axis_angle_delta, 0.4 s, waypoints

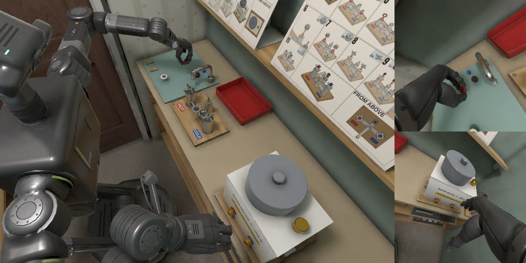R 362 -292 237, 0 0 -100, 100 0 0, 96, tips 15 -12 123, 21 106 124, 4 106 125, -13 107 122, -28 104 102. L 428 505 113, 1 0 -100, -91 -43 0, 11, tips 15 -31 124, 24 -57 125, 6 -58 125, -10 -43 56, -22 -42 51. Base. Camera 347 -406 834, 8 56 -82, 99 -17 -2

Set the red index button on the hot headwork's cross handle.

right position: 0.0 0.0 0.0; thumb: 0.0 0.0 0.0
left position: -0.3 -13.4 3.9; rotation: -0.66 0.69 -0.30 0.4; gripper: 0.0; thumb: 0.0 -1.1 -0.3; index: -0.1 0.5 -0.2; middle: 0.0 0.5 -0.2; ring: 0.0 0.0 0.0; little: 0.1 0.0 0.0
base: 0.0 0.0 0.0
